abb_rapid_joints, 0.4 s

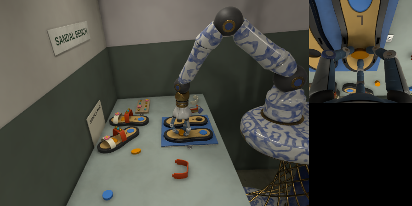R joints -3 42 -20 113 31 29 -99, 478 -93 43, 3 2 -100, 49 87 3, 35, tips 0 -26 146, 21 12 146, -22 13 146. Torso joints 571. Base. Camera 532 767 638, 8 -89 -44, -100 -4 -9
MoveAbsJ [-2.9,41.8,-19.7,113.2,30.6,28.8,-99.5], vmax, fine, tool0;
g_MoveTo 34.9;
Set_thumb [0.0,-26.3,145.8];
Set_index [21.0,12.2,145.5];
Set_middle [-22.3,12.8,146.1];
Set_torso [571.4];
Set_base [0.0,0.0,0.0];

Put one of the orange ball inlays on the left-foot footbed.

MoveAbsJ [-3.2,41.2,-20.1,113.3,30.2,29.3,-99.2], vmax, fine, tool0;
g_MoveTo 36.4;
Set_thumb [0.0,-26.2,145.7];
Set_index [21.4,12.7,145.5];
Set_middle [-22.6,13.1,146.1];
Set_base [0.0,-0.1,0.0];
